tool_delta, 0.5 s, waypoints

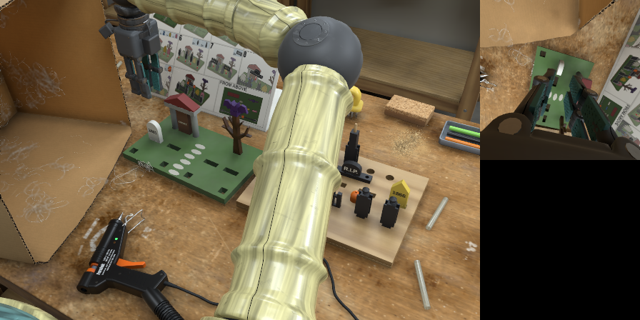R -236 599 953, 0 100 0, 56 0 83, 26. Base. Camera 782, -3 66 75, 100 4 0

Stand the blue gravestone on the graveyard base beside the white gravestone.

R415524474500499499500
